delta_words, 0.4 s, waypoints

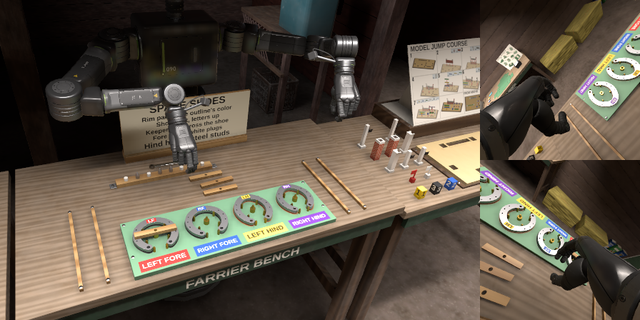R -109 774 1021, 0 100 0, 41 0 -91, 31, tips 15 23 124, 24 69 125, 6 70 125, -10 40 66, -21 39 60. L 350 619 1111, 0 100 0, -7 0 100, 19, tips 17 -23 107, 17 -71 108, 6 -44 74, -10 -40 66, -22 -39 59. Base. Camera 920, 4 59 81, 100 -7 0

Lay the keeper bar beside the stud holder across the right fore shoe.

R right 43 down 36 away 105 tipaway 0 close 13t500510498i500495499m500494499r500500499l500500500 L right 0 tipaway 0t500501501i500500500m500500500r500500499l500500500 B500500500
